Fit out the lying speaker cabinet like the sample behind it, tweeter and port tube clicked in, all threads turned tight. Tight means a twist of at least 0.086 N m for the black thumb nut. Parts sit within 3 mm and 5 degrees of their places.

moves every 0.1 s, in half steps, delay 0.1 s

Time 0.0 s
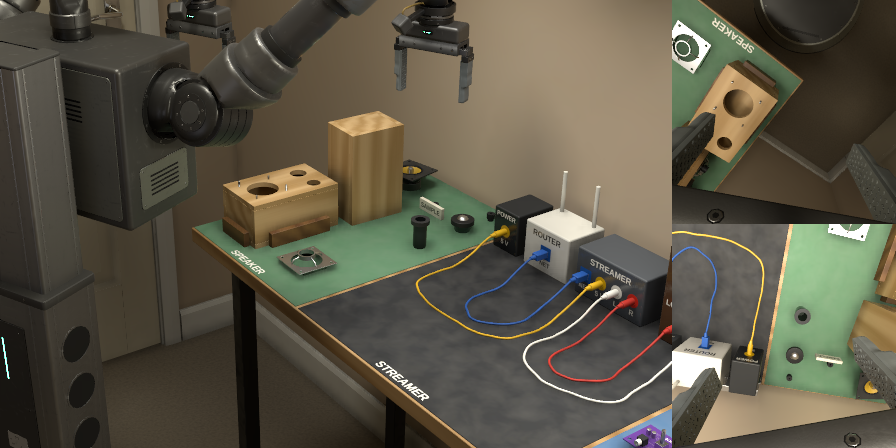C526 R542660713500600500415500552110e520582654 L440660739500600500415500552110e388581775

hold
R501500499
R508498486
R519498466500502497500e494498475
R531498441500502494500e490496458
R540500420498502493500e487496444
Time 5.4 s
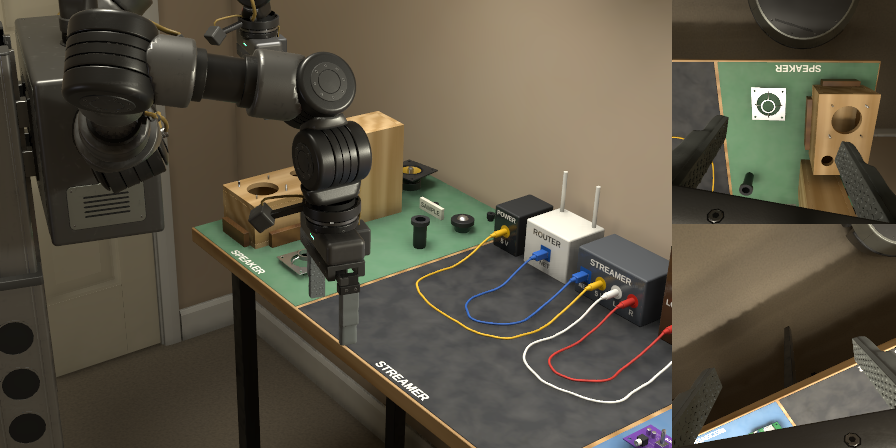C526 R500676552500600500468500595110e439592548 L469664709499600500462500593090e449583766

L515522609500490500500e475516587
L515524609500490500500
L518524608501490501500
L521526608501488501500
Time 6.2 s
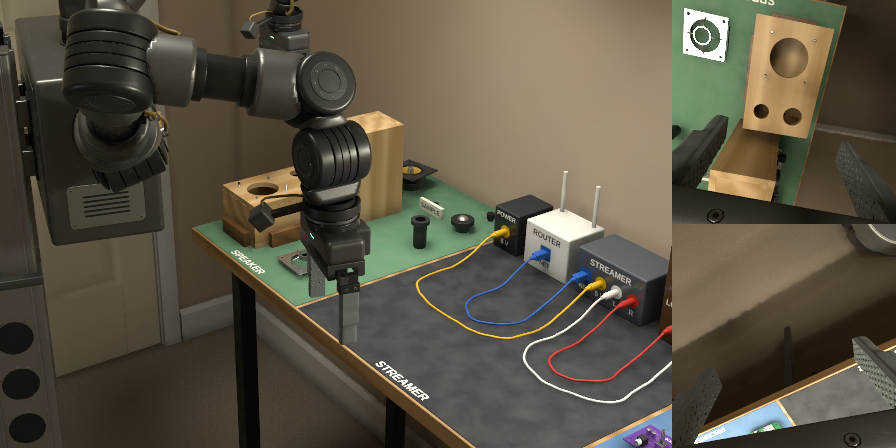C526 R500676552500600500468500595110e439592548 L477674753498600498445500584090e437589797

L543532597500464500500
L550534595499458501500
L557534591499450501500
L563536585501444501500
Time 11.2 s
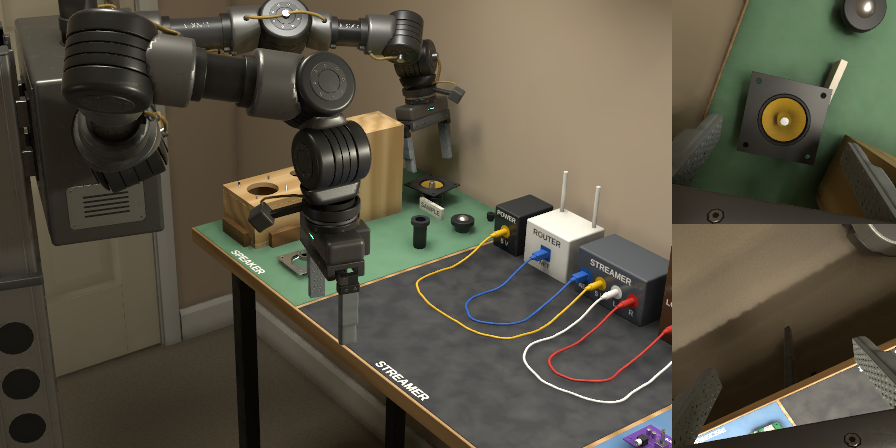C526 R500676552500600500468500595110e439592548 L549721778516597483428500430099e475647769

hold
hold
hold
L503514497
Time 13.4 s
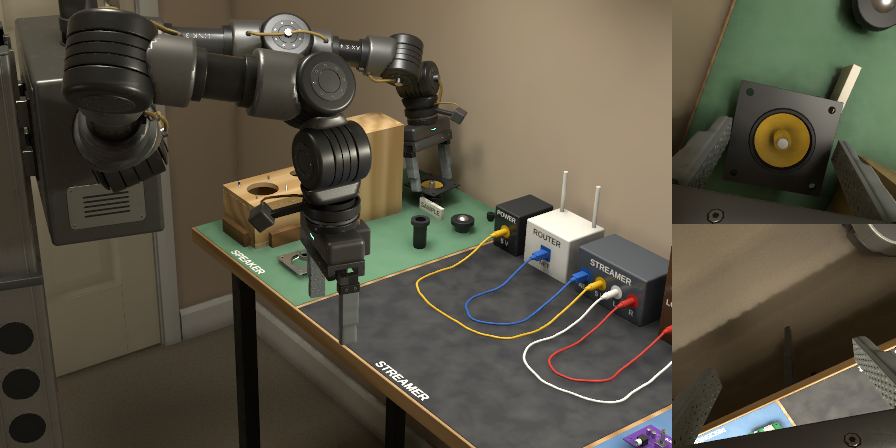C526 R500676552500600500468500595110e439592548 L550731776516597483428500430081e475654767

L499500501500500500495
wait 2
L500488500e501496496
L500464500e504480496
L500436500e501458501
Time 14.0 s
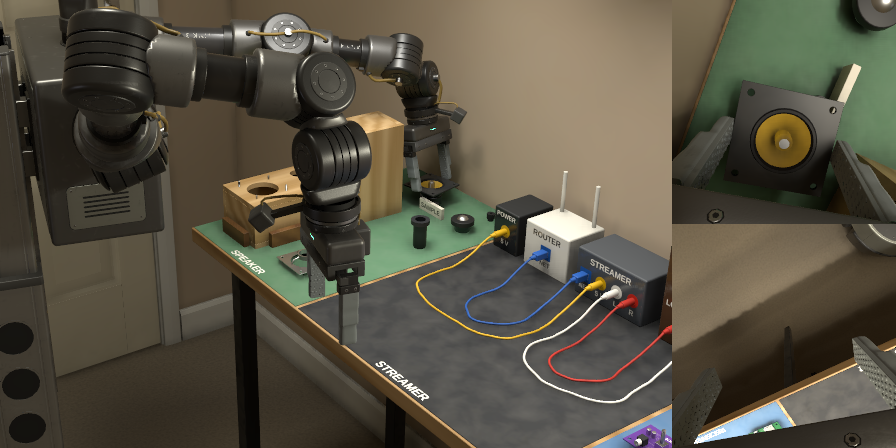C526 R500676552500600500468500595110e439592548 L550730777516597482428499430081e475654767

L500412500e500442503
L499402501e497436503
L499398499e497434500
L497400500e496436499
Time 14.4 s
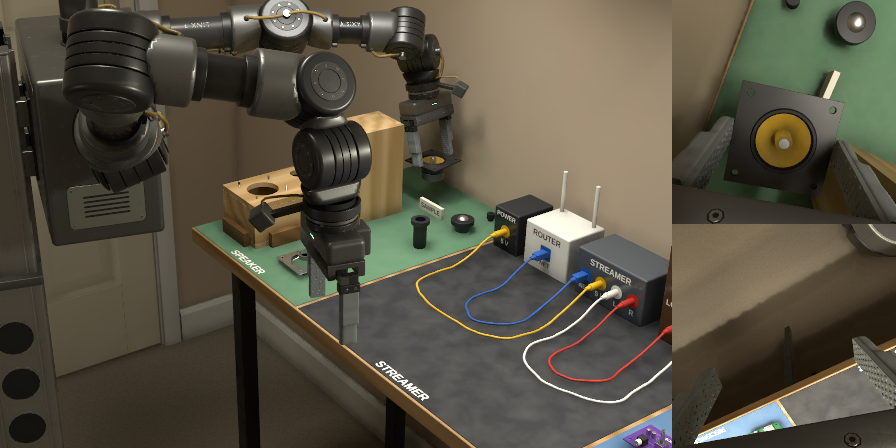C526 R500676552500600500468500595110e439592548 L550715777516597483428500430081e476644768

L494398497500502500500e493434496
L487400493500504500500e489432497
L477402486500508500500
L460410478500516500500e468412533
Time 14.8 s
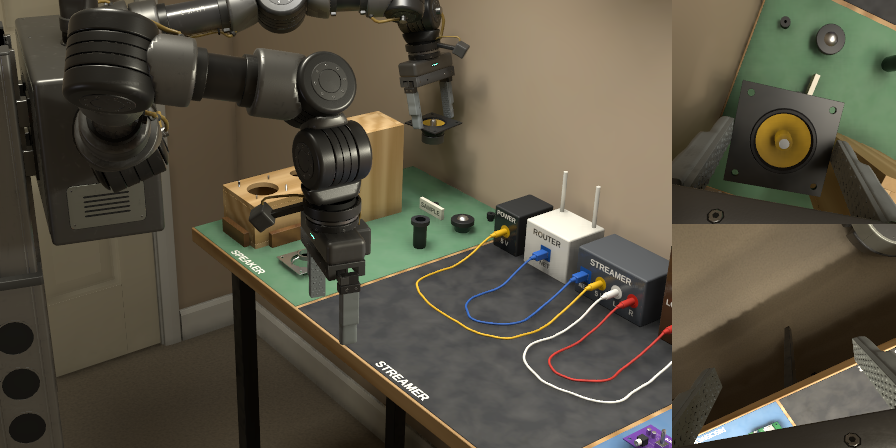C526 R500676552500600500468500595110e439592548 L549694776516597483428500431081e474631767

L440420468500524500500e445400572
L420438457497530500500e430406597
L405456449497536500500
L397474446497542500500
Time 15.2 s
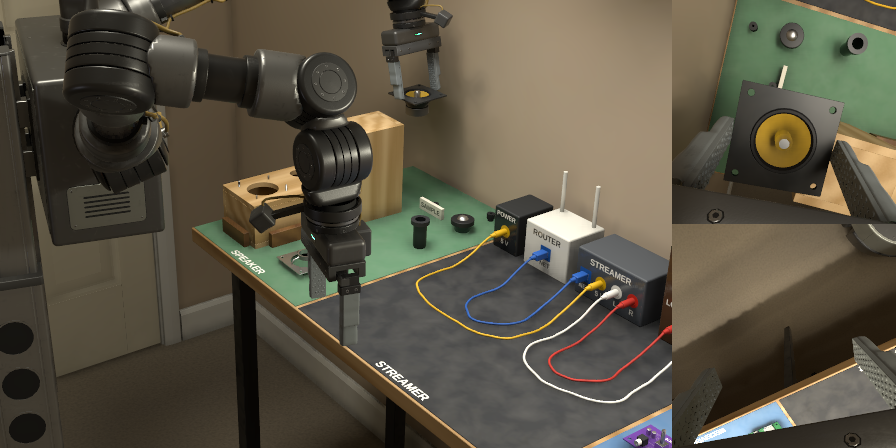C526 R500676552500600500468500595110e439592548 L538679770514597481418500442081e464612779

L395486447499546499500
L393496450497550500500
L390502453497556500500
L390508459496560502500
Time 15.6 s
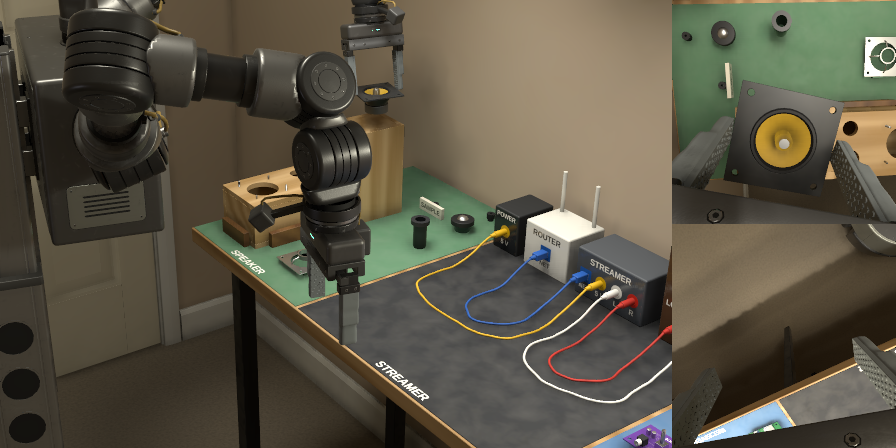C526 R500676552500600500468500595110e439592548 L517675759508597477404501471081e452605796

L387512462496564502500
L387518465497568503500
L387524465499574501500
L389530466500580500500
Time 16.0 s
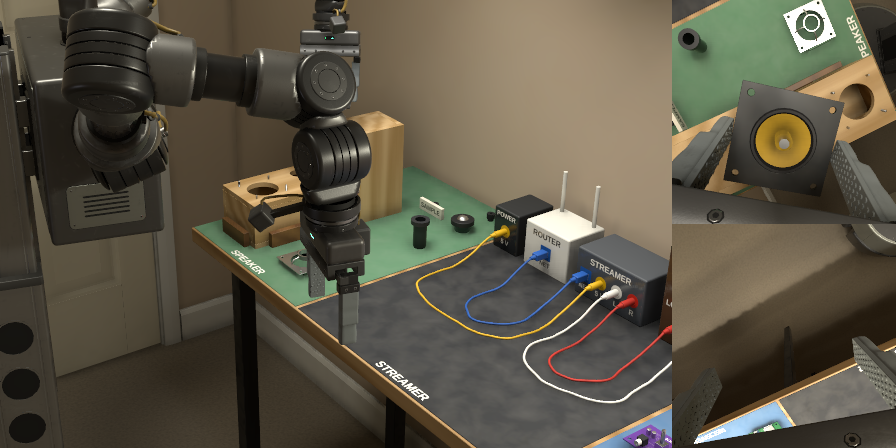C526 R500676552500600500468500595110e439592548 L495677752497597474401501514081e444604804

L390534467501586501500
L402548470503584500500
L417568474503574500500e524514487
L443582482500552500500e531530488
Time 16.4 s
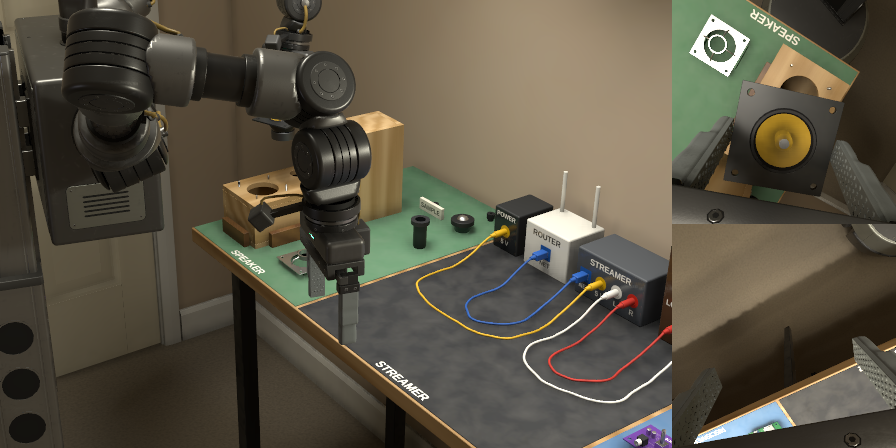C526 R500676552500600500468500595110e439592548 L473685745484597482425500566081e443603805

L472582492499526501500e532542495
L490574499e528546499
L499556501
L500534500
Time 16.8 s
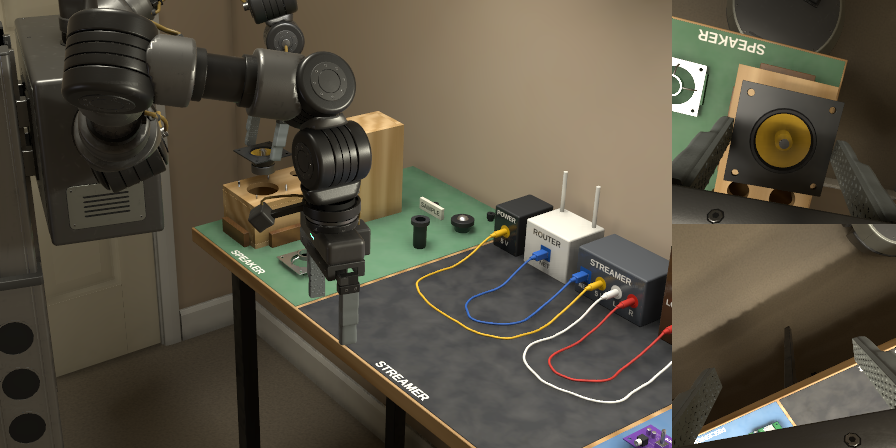C526 R500676552500600500468500595110e439592548 L466701743480597486443500582081e449611803

hold
hold
hold
hold
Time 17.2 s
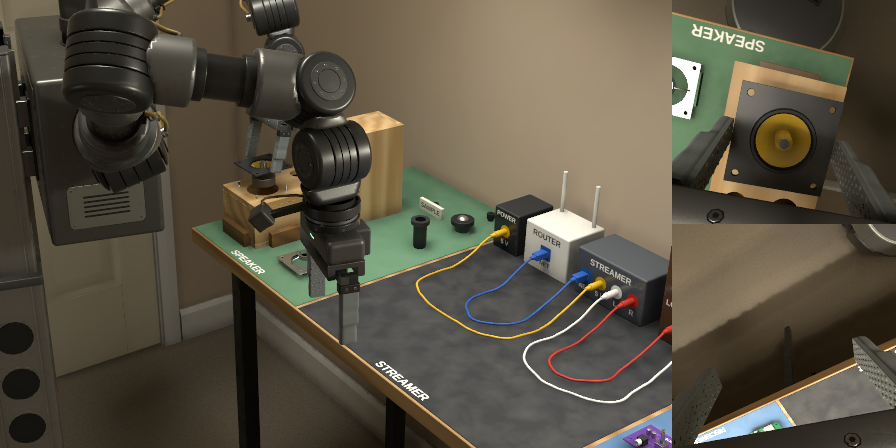C526 R500676552500600500468500595110e439592548 L466705743480597486443500582081e451614803

L497498497500502500500
L496498496
L496502496
L499508499
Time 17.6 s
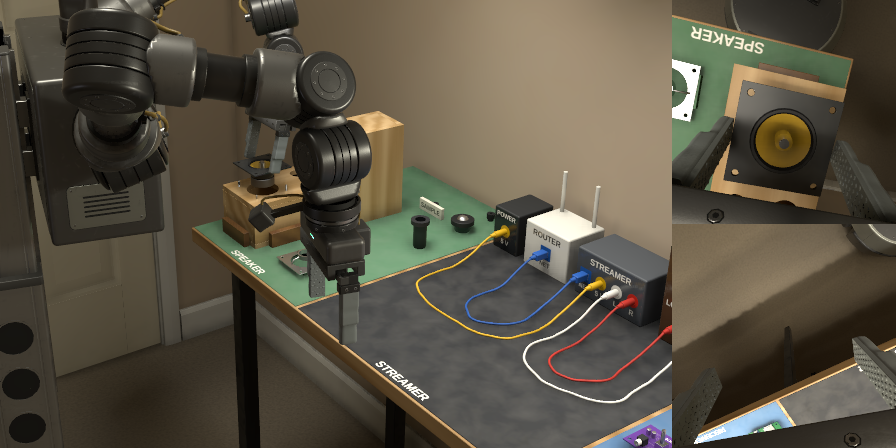C526 R500676552500600500468500595110e439592548 L465705742480597486444500583081e451614803

L500512500
L500514500
L500516500
L500518500
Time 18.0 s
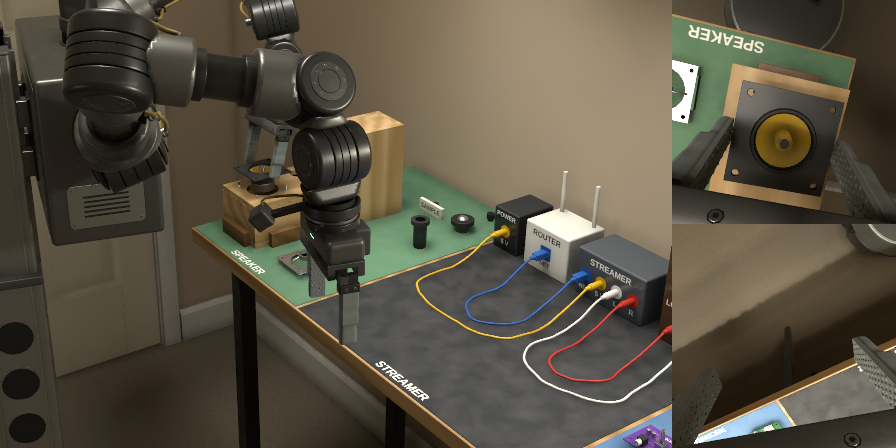C526 R500676552500600500468500595110e439592548 L465708742480597486444500583081e452616803

L500520500
L499520501
L499516501
L500512500
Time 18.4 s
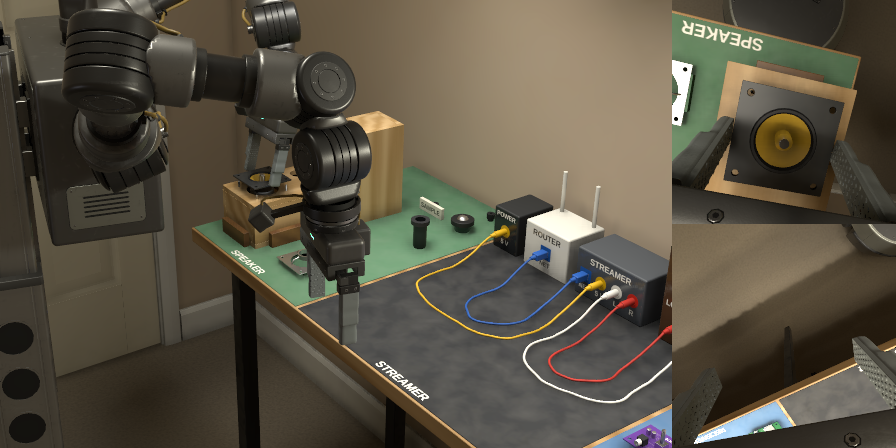C526 R500676552500600500468500595110e439592548 L465712742480597486444500583081e453619803

L500510500
L499510499
L500510500
L500510500
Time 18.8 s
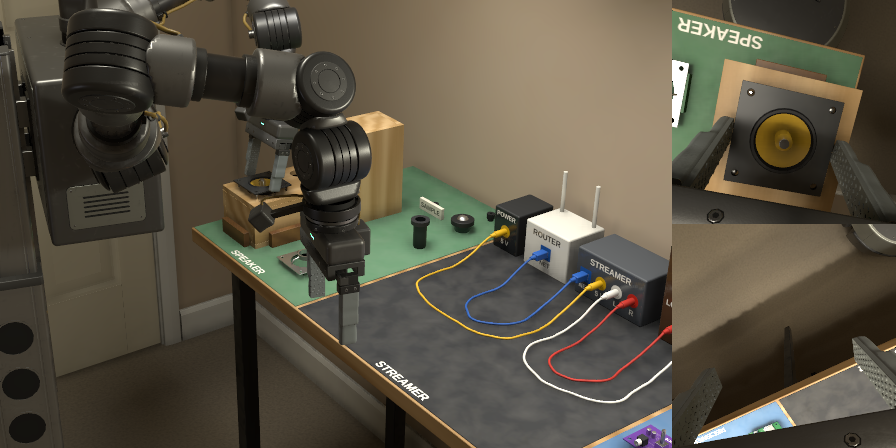C526 R500676552500600500468500595110e439592548 L465715742480597486444500583081e454621803

L500508500
L500506500
L500504500
hold
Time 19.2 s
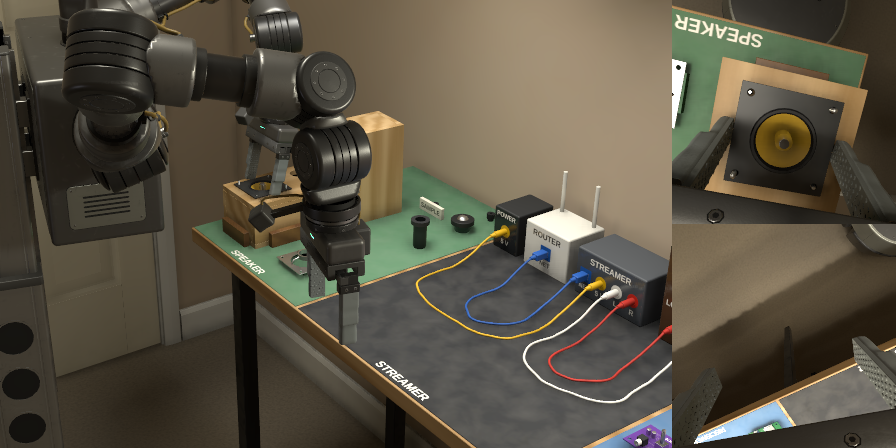C526 R500676552500600500468500595110e439592548 L465717742480597486444500583081e455622803

hold
hold
L499498501500500500513
hold
hold
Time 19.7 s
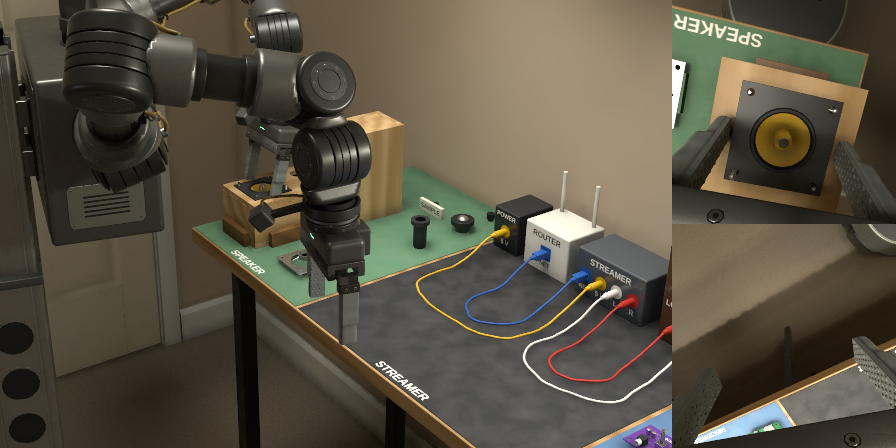C526 R500676552500600500468500595110e439592548 L465717742480597486444500583093e455623803

hold
L500488500
L500468500
L510450487501490499500
L527444463503474497500
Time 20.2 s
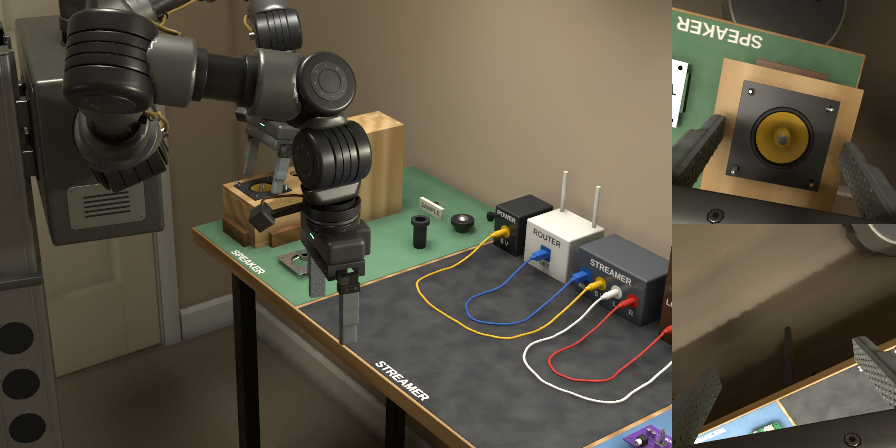C526 R500676552500600500468500595110e439592548 L465714742480597486444500583094e454621803

L544458437503464497500e521470454
L553484418503462497500e541488434
L556510412506464494500
L553528412508464494500
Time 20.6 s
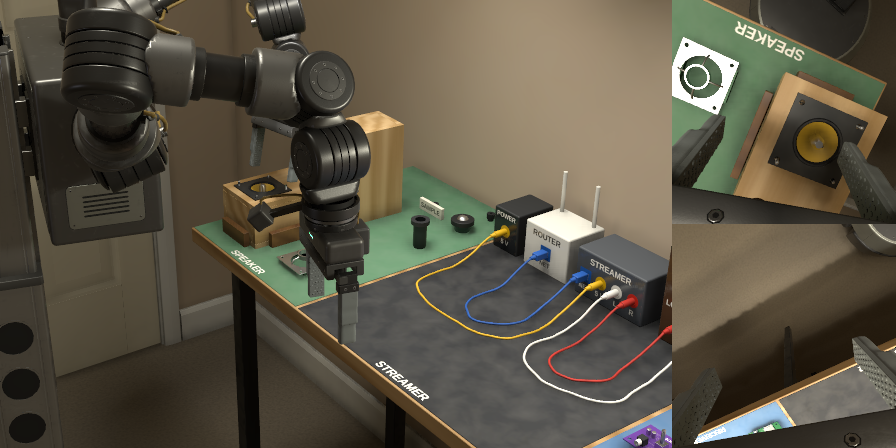C526 R499676552500600500468500595110e439592548 L473706731485598485427500569094e458615794

L547544418511462491500
L542558427515458490500
L534564441518458490500
L526566456520460491500
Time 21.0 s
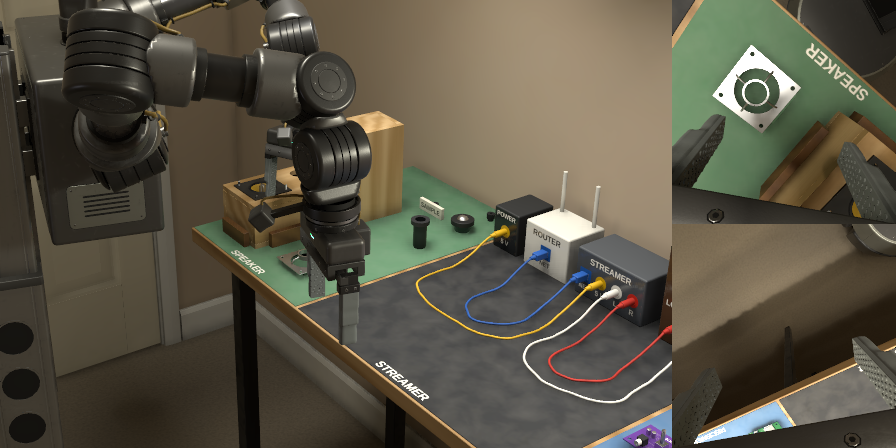C526 R500676552500600500468500595110e439592548 L483714714494599490411499546094e469621775

L516558471515470493500
L507546487508484494500
L503530497
L501514501
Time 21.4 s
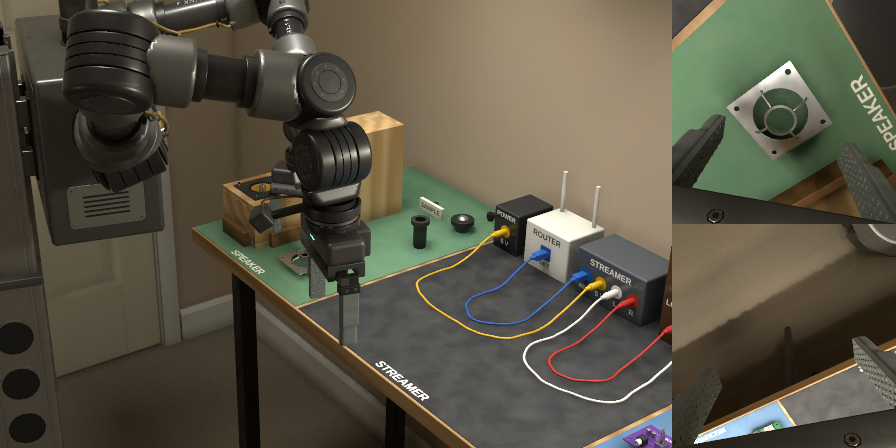C526 R500676551500600500468500595110e439592548 L487726707500600500403500526094e475628761

L500504500500500500500
L500500500
hold
L499502501500500500495
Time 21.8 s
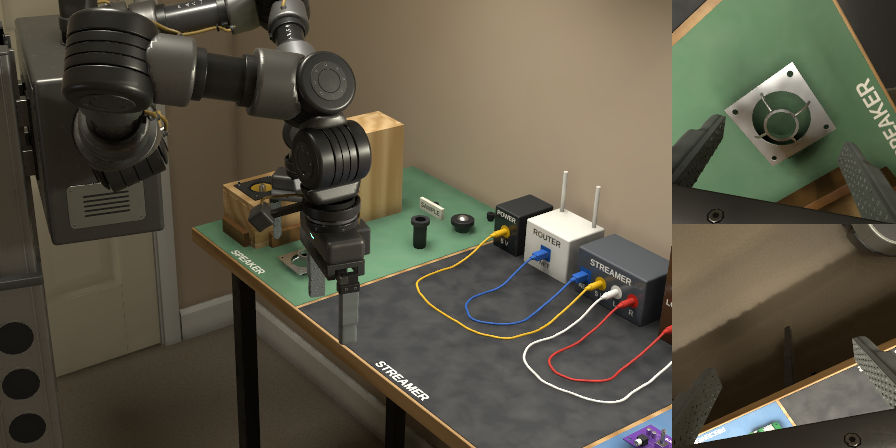C526 R500676552500600500468500595110e439592548 L487728707500600500403500526094e475630760

L500510500500498500500
L501518501500494500495
L503526500500492500500
L503528500500492500495
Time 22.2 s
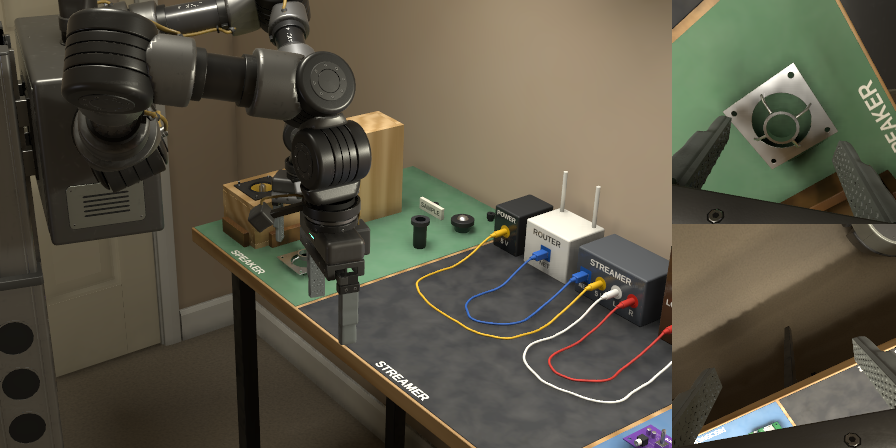C526 R500676552500600500468500595110e439592548 L487730707500600500403500524085e476631760

L501526499
L500522500500498500495
L500518500
L500512500500500500495
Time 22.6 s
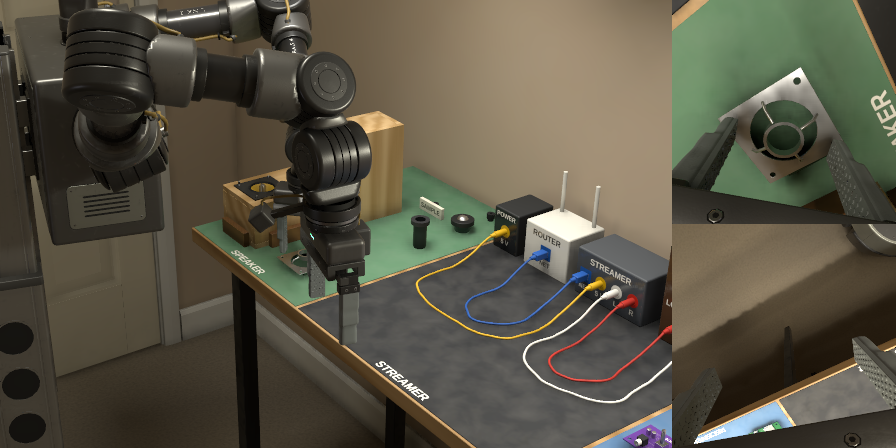C526 R500676552500600500468500595110e439592548 L487735707500600500402500520075e476636759

hold
L500502500500500500495
L499500501
L499500501500500500495
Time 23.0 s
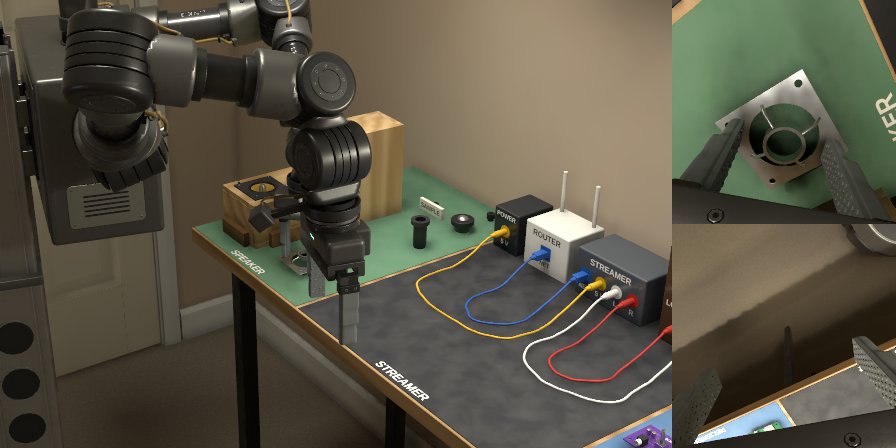C526 R500676552500600500468500595110e439592548 L487737707500600500402500520065e477637759

hold
L500498500500500500495
hold
hold
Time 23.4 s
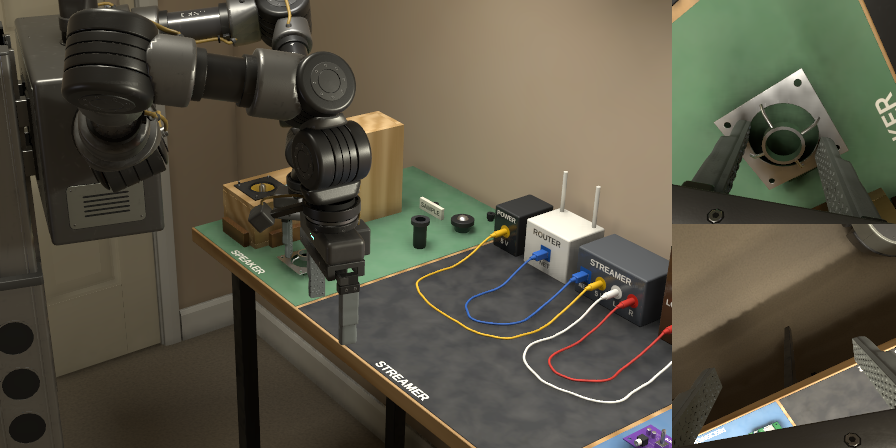C526 R500676552500600500468500595110e439592548 L487737707500600500402500520055e476637759

L500500500500500500496
hold
L500500500500500500496
hold
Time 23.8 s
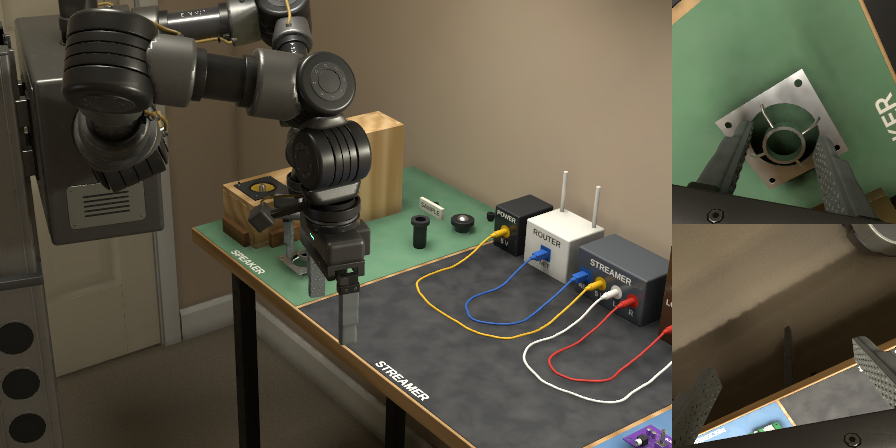C526 R500676552500600500468500595110e439592548 L487736707500600500402500520051e476637759

L499500501500500500496
hold
L500500500500500500496
L500500500
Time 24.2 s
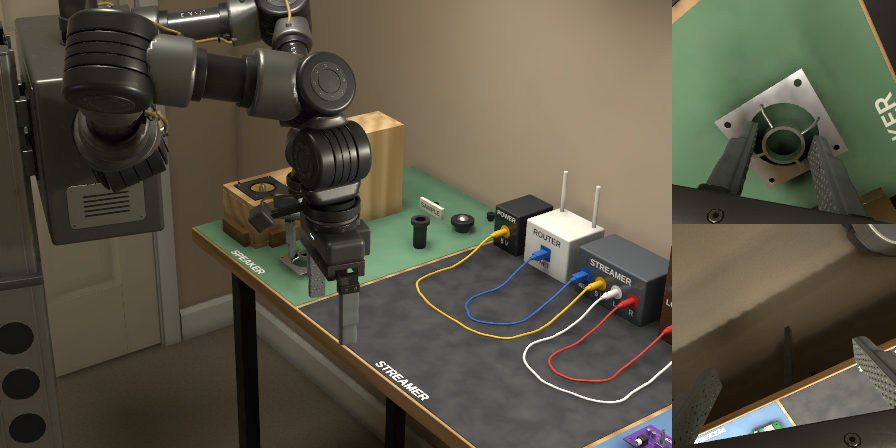C526 R500676552500600500468500595110e439592548 L487736707500600500402500520043e476637759

L500500500500500500496
hold
L500500500500500500496
hold
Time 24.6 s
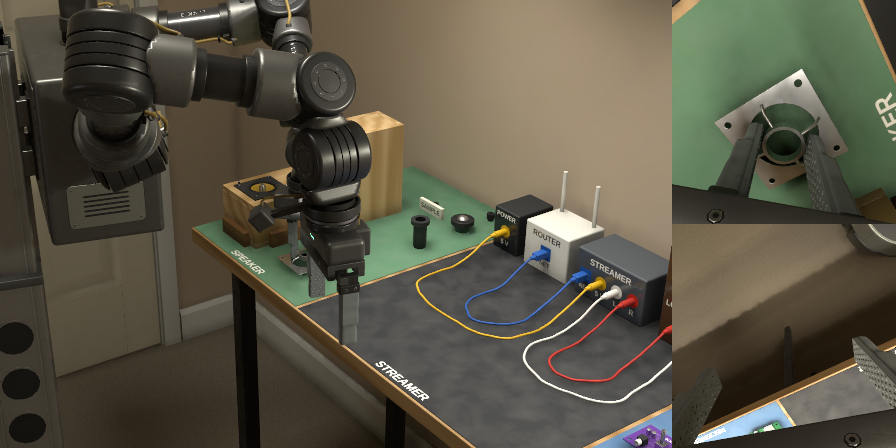C526 R500676552500600500468500595110e439592548 L487736707500600500402500520035e477637759

L500500500499500499496
hold
L500488500500500500500
L500466500
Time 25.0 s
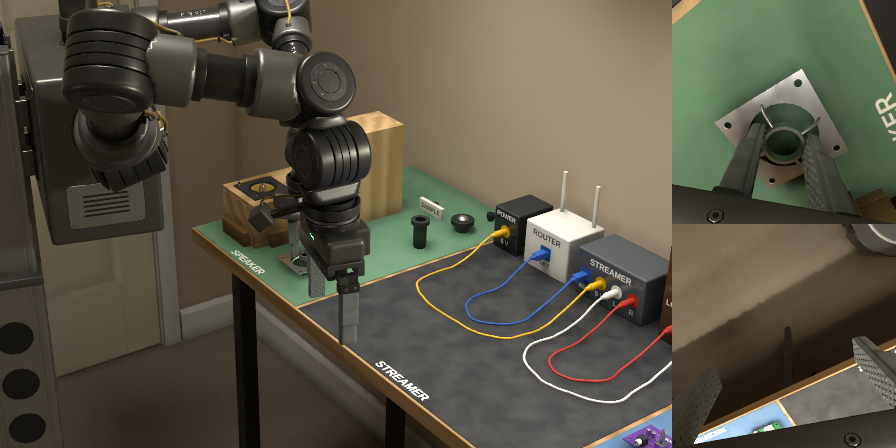C526 R500676552500600500468500595110e439592548 L487736707500600500402500520032e476637759

L497436503e490446507
L495414509e483428515
L491402521500498500500
L485402539500496500500
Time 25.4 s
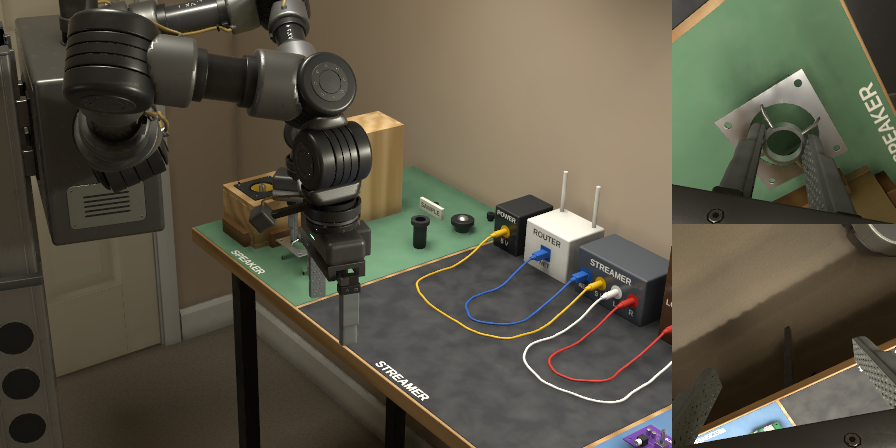C526 R500676552500600500468500595110e439592548 L487725708500600500402500520032e475628761

L477412556501492501500
L468422569501492501500
L459436577501494501500
L453448585501494501500
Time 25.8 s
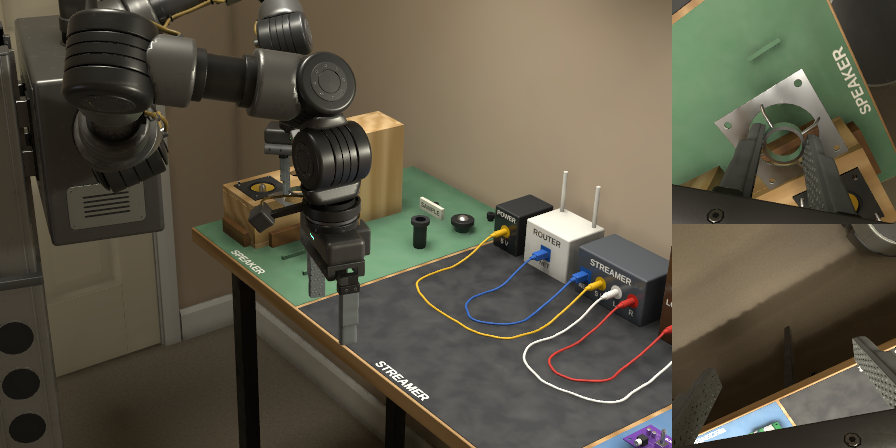C526 R500676552500600500468500595110e439592548 L483707718500600500401500516032e468614772

L446470586
L438492585501500501500e450486582
L442520572500504500500e462506569
L456546549499508501500
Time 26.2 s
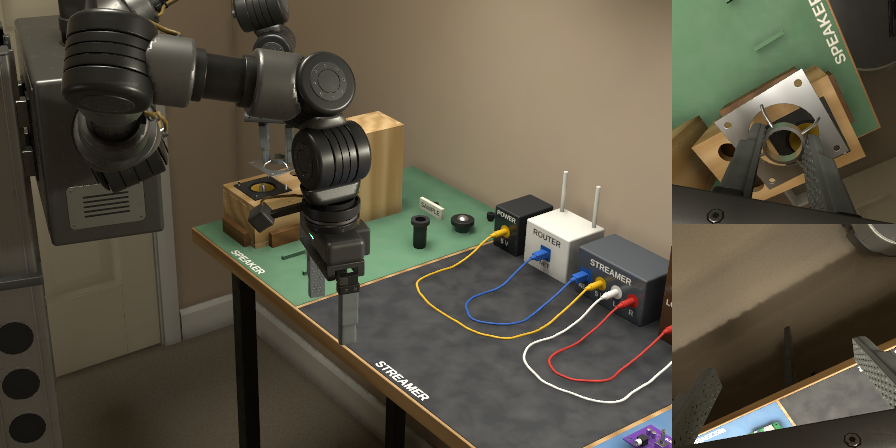C526 R500676552500600500468500595110e439592548 L472700735500600501401500514032e457608790

L472556526499508501500
L489550509499504501500
L499532501
L500514500
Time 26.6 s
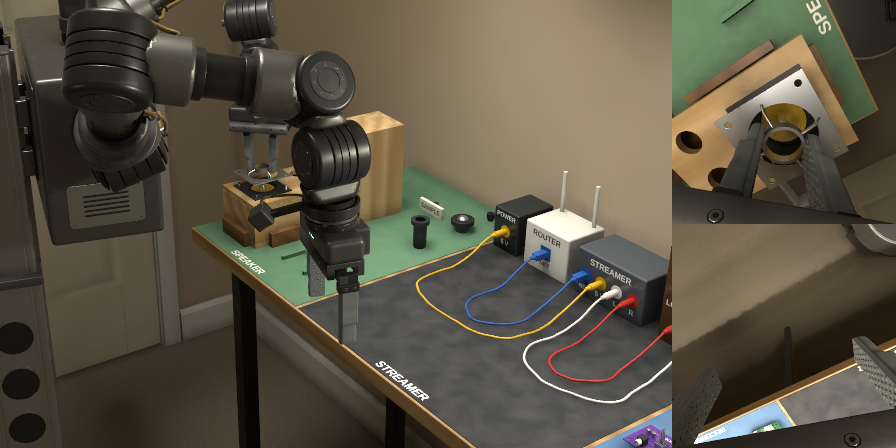C526 R500676552500600500468500595110e439592548 L465709742500600500402500518032e456615797

hold
hold
hold
L501500499
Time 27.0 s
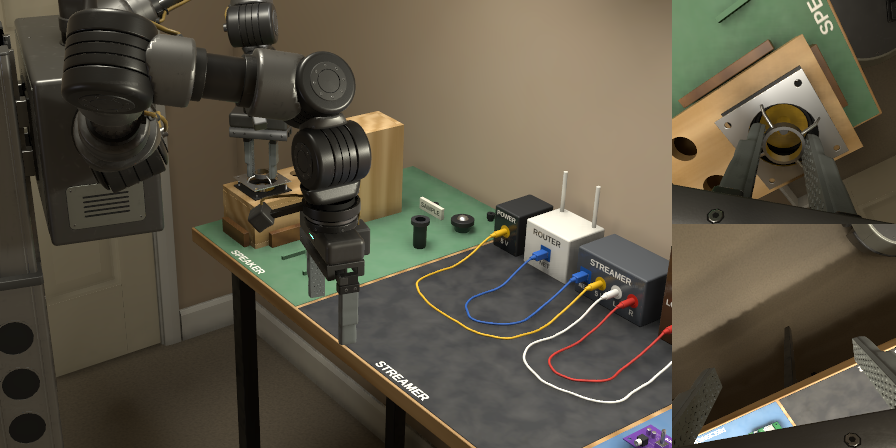C526 R500676552500600500468500595110e439592548 L465711742500600500402500518032e457617797

L500502497
L500504497
L500506500
L500506500
